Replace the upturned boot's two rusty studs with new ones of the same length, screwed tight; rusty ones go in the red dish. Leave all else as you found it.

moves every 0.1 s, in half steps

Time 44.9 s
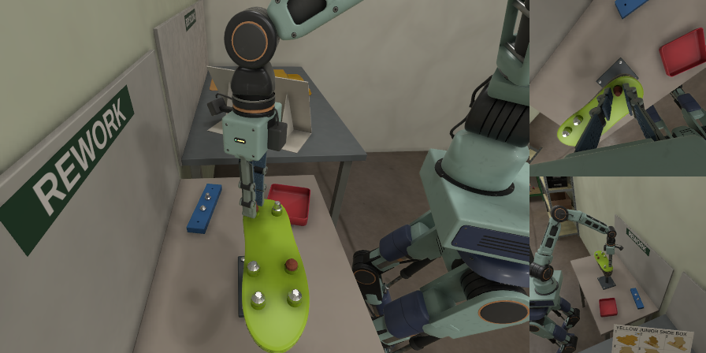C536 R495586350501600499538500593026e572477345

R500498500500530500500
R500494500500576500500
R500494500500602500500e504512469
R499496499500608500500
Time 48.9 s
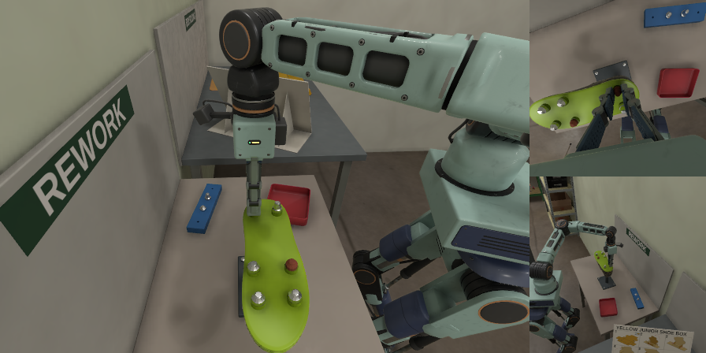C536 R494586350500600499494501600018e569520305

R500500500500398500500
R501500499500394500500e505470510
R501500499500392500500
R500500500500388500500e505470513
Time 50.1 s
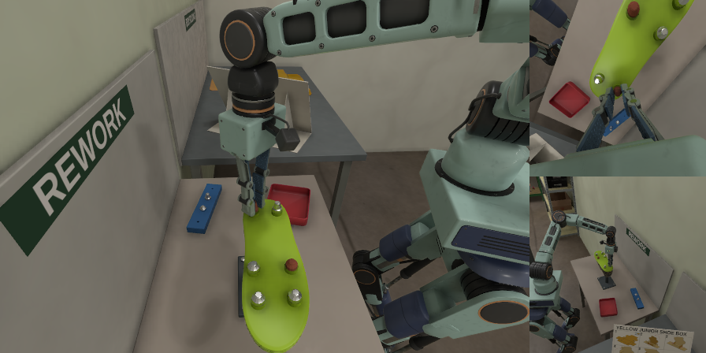C536 R494586350501600499448500414018e572498315

R500500500500392500500
R500500500500392500500e501468528
R500500500500390500500
R500500500500390500500e501468534
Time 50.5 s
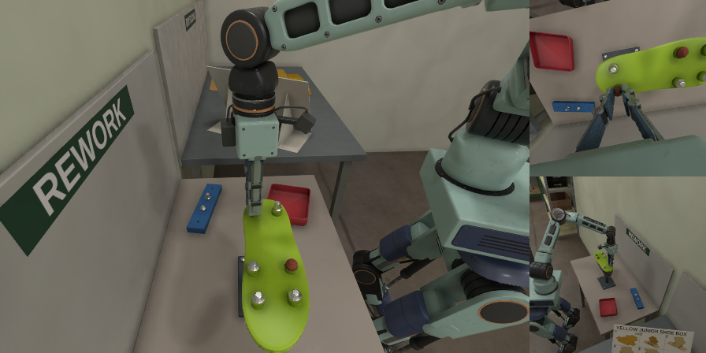C536 R494586350500600500528499404018e573491322

R500500500500390500500
R500500500500388500500e500472535
R500500500500390500500
R500500500500392500500e500476535
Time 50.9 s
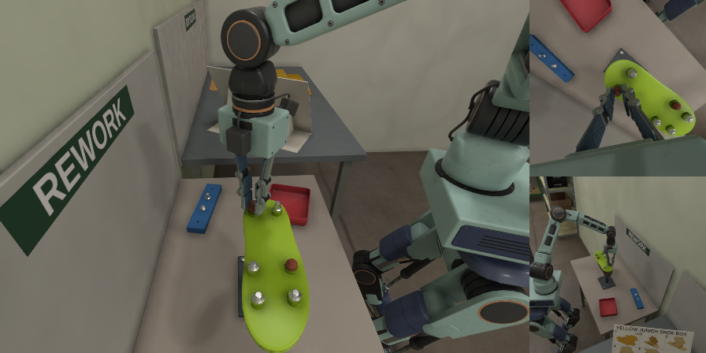C536 R495586350501600500590499457018e573484330

R500498500500392500500
R500498500500392500500e500478535
R500496500500390500500
R500494500500390500500e500480535
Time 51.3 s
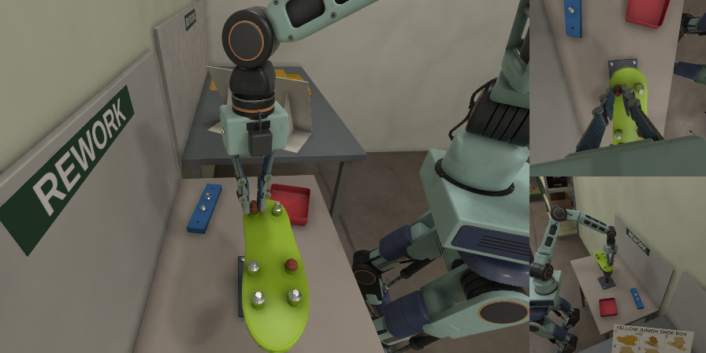C536 R495586350501600500592499538018e573480338

R500492500499392501500
R500492500499392501500e500484533
R499490499500420500500
R499490499500466500500
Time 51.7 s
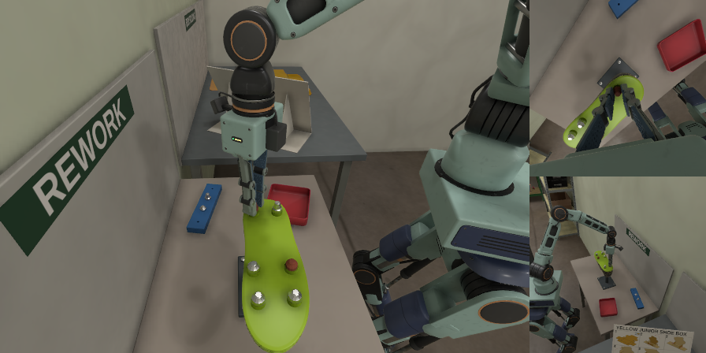C536 R495586350501600500542500591018e572477344

hold
hold
R500500500500500500500
hold
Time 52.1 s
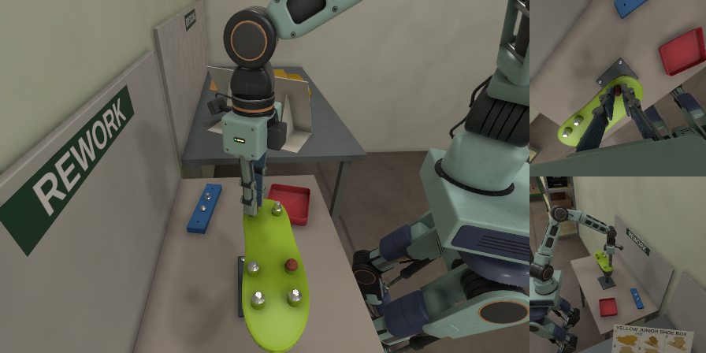C536 R495586350501600500538500592018e572477345

hold
hold
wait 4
R500500500500500500510
R500500500500500500507
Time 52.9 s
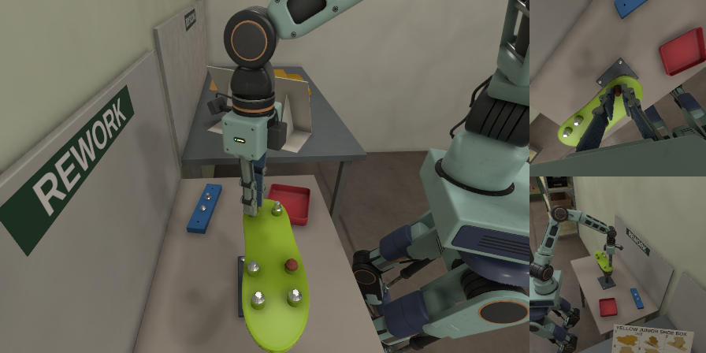C536 R495586350501600500539500592018e572477344

hold
hold
hold
R500498500500534500500
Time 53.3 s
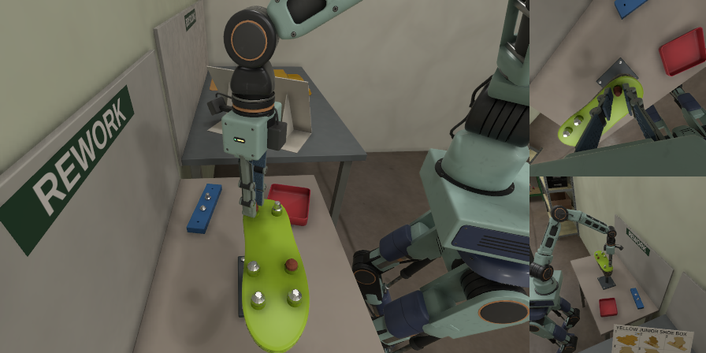C536 R495586350501600500539500592025e572477344

R500494500500580500500
R500494500500602500500e504512469
R500498500500608500500
R500502497500610500500e501518463
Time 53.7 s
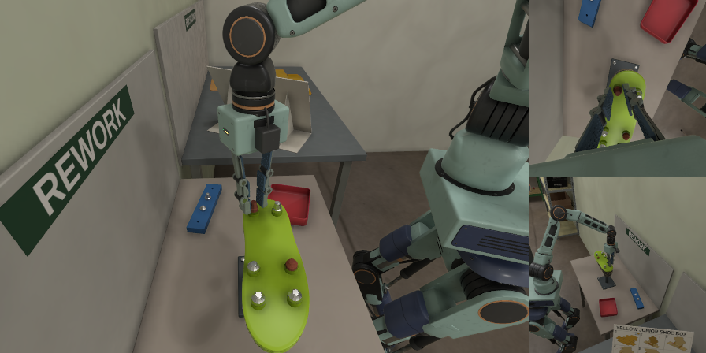C536 R495585350501600499589500546025e573479339

R500502500500610500500
R500502500500610500500e501524460
R500502500500610500500
R501502499500610500500e500528462
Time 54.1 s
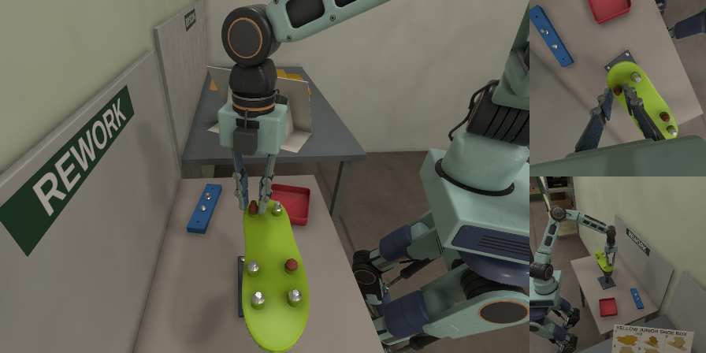C536 R495586350501600499593499464025e573483331

R501502501500610500500
R500502500499606499500e496530463
R500502500499608499500
R500502500500608500500e497534465
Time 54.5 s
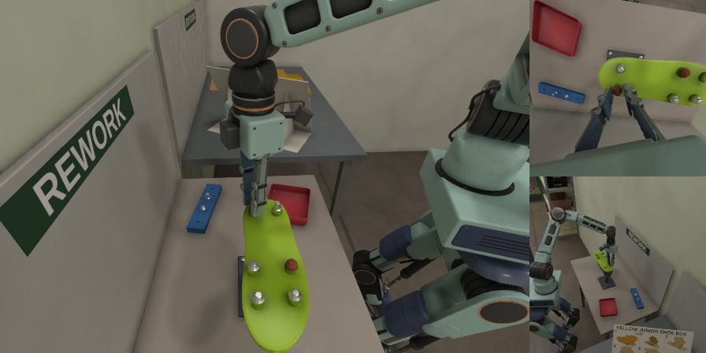C536 R494586350501600499537499407025e573490323

R500502500500610500500
R500502500500576500500
R499500501500530500500
R500500500500506500500
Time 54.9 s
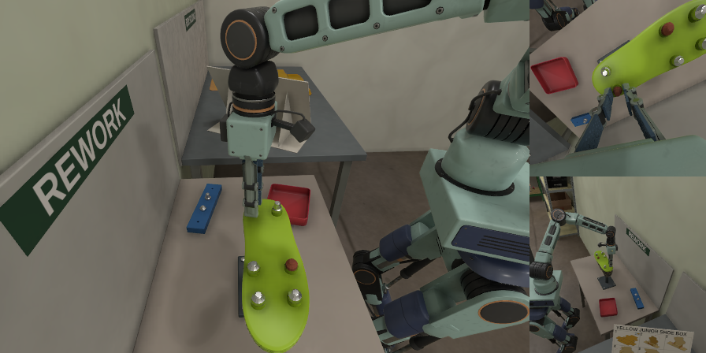C536 R494586350500600499482499402025e573495318

R500500500500500500488
hold
hold
hold
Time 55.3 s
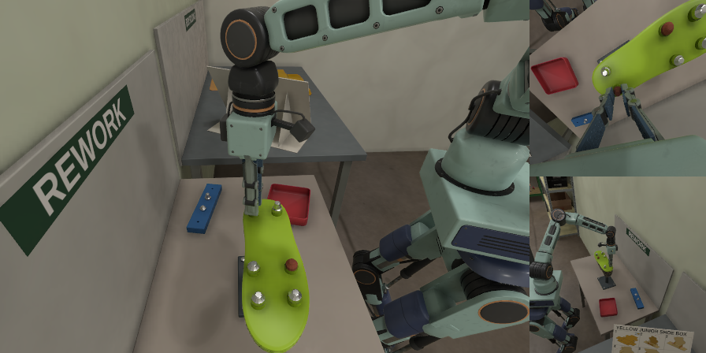C536 R494586350500600499482499402018e573495318

hold
R501500499500500500493
R501500499500498500504
R500500500500466500500e499496504
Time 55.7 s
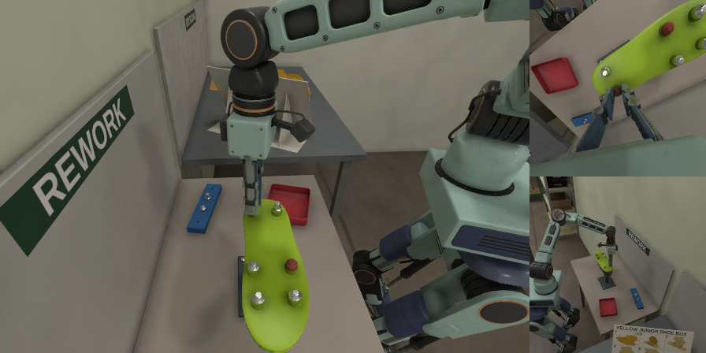C536 R494586350500600499482499402017e573494318

R500500500500422500500
R500500500500398500500
R500500500500392500500e501468534
R500500500500390500500
